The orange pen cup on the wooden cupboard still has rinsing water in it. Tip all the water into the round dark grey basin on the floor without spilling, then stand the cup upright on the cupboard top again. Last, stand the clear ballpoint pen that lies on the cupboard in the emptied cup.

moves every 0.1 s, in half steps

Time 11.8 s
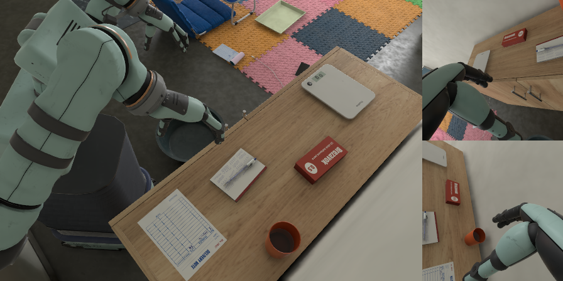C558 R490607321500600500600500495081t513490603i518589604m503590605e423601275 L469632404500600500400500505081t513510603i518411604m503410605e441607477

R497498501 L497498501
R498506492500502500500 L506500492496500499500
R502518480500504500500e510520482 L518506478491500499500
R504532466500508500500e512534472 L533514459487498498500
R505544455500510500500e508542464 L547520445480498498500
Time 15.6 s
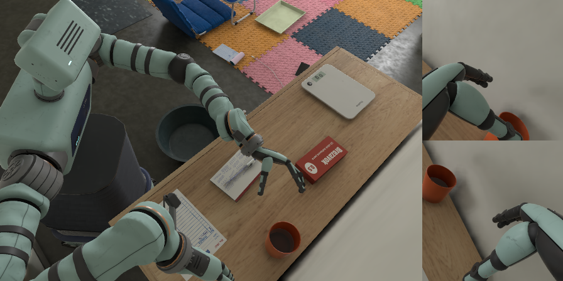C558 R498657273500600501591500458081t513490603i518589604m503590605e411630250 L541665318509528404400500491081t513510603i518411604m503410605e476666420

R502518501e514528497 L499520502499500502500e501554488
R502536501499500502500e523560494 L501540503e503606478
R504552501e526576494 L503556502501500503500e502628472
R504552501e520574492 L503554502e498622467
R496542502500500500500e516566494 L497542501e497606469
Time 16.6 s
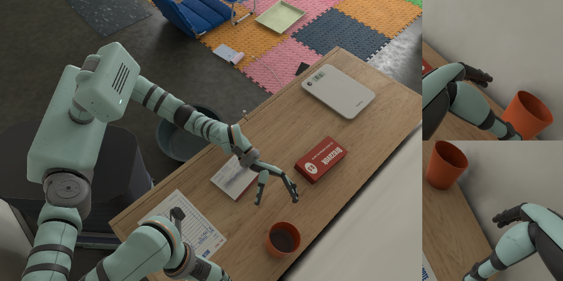C558 R498674272499600500591501458081t513490603i518589604m503590605e416658248 L542682318508528404400499491081t513510603i518411604m503410605e475712406

L492490502
L495500504500500500500
R503500502
Le508494510
L499498502e522478532
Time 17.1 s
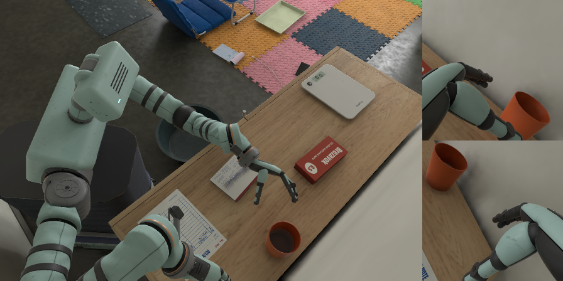C558 R498673273500600500591500458081t513490603i518589604m503590605e416658248 L541681318508527404400500491081t513510603i518411604m503410605e475711407

R496496502 L496496502e532462549
Le534452553
Le532446549
Le528440544
Le523434538
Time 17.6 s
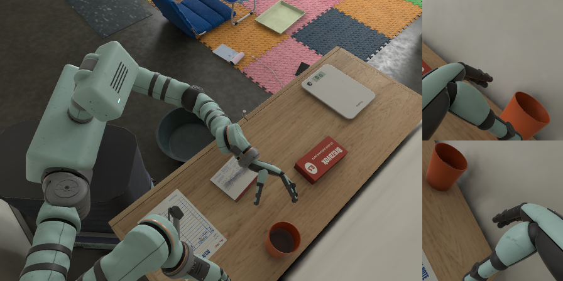C558 R498673273500600500591500458081t513490603i518589604m503590605e416658248 L541681318509527404400500491081t513510603i518411604m503410605e484698420

Le518432530
Le509448518
hold
hold
hold
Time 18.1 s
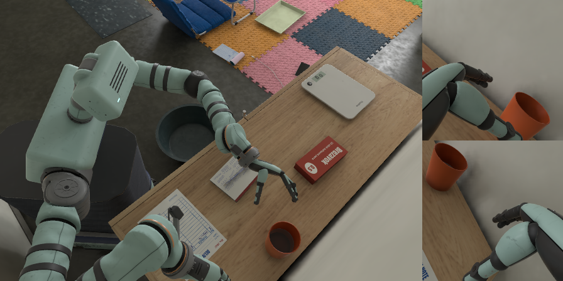C558 R498673273500600500591500458081t513490603i518589604m503590605e416658248 L541681318509527404400500491081t513510603i518411604m503410605e486688424

hold
L499508487
L500518471498500499500
L504524459496500499500
L505526450
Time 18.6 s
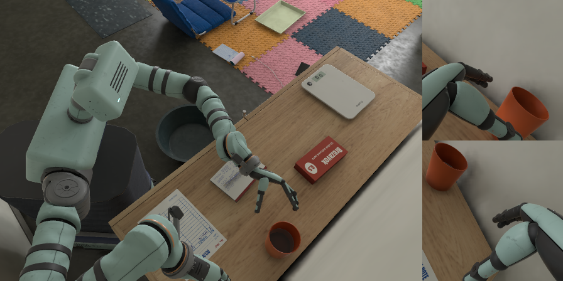C558 R498673273500600500591500458081t513490603i518589604m503590605e416658248 L542685312508526404400500492081t513510603i518411604m503410605e485690418

L504522449
L503518453498498499500
L501514460
L501510464
L500506468
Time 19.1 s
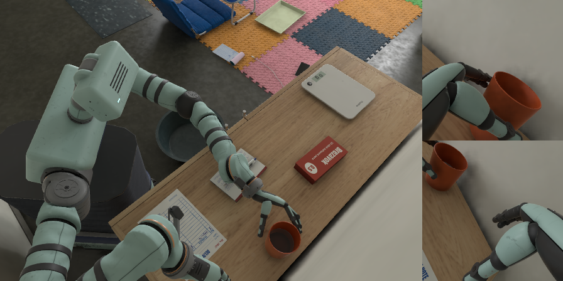C558 R498673273500600500591500458081t513490603i518589604m503590605e416658248 L543691299509525404400500491081t513510603i518411604m503410605e480691403

L498504474
L498502479
L497502486
L496498495
hold
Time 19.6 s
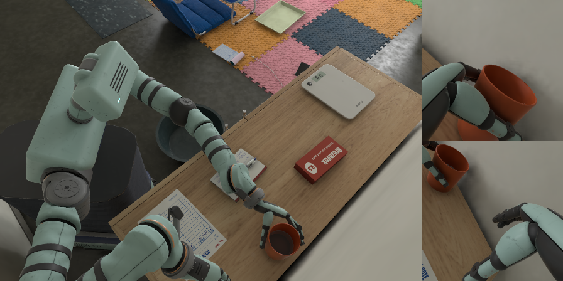C558 R498673272500600500591500458081t513490603i518589604m503590605e416658248 L544692293509525404400500491081t513510603i518411604m503410605e476688395

hold
Lt500498501i500503501m500503500
Lt500495501i500505501m500505500
Lm500505500
L496498502t500495500i500506500m500505500
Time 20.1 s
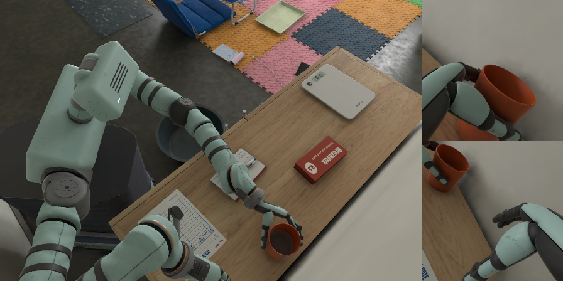C558 R498673273500600500591500458081t513490603i518589604m503590605e416658248 L544692293509525404400500491079t513506604i518415605m503415605e476688395

Lt500494500i500505500m500505500
L495496504t500494500i500505500m500505500
Lt500499500m500505500
Li500501500m500505500
Lm500501500
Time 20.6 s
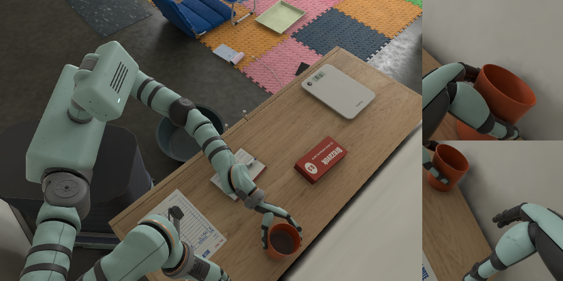C558 R498673273500600500591500458081t513490603i518589604m503590605e416658248 L544692293509525404400500491070t513503604i518420605m504421605e475688394

Lt500488501i500506501m500501500
Lt501478501i500512501m500504500
Lt501472500i500516501m500507500
Lt501475499
Li499516501m500509500
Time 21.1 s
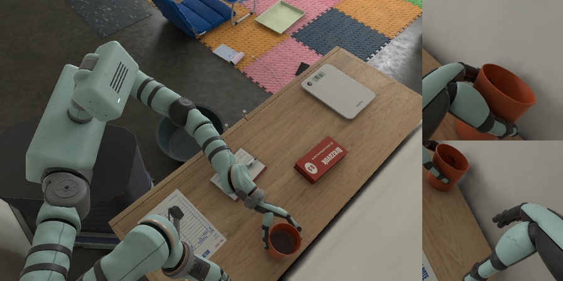C558 R498673273500600500591500458081t513490603i518589604m503590605e416658248 L544692293509525404400500491066t513499605i518421605m504421605e475688394

hold
Li499517500
hold
hold
hold
